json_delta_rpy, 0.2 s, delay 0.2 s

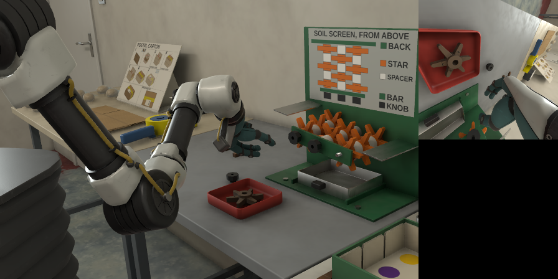R 557 -386 112, 57 -65 -50, 41 76 -51, 41, tips 15 19 124, 23 75 125, 6 74 125, -10 40 64, -21 39 59. Base. Camera -504 -651 480, 89 34 -30, 33 -94 -8

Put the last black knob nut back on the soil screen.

{"arm": {"position": {"x": 8.5, "y": 20.0, "z": -10.2}, "rotation": {"roll": 11.9, "pitch": 6.4, "yaw": -4.1}}}
